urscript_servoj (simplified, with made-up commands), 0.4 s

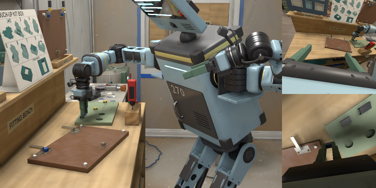R joints 112 80 -98 113 86 -82 83, 411 -431 77, -1 0 -100, -76 -65 1, 18. L joints 110 117 -56 135 146 -49 -34, 330 332 397, 61 -69 -39, -75 -66 -1, 110. Torso joints 428. Base. Camera 1000 1215 600, -47 -85 -24, -87 49 0
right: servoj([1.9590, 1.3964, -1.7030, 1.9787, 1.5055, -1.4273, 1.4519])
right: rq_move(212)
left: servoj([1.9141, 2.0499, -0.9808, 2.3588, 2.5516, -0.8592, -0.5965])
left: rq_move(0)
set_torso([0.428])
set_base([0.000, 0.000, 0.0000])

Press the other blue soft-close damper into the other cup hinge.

right: servoj([1.9999, 1.1242, -1.7468, 1.8688, 1.5318, -1.4129, 1.5938])
right: rq_move(254)
left: servoj([1.9154, 2.0501, -0.9794, 2.3584, 2.5531, -0.8602, -0.5963])
set_base([0.000, 0.000, -0.0001])
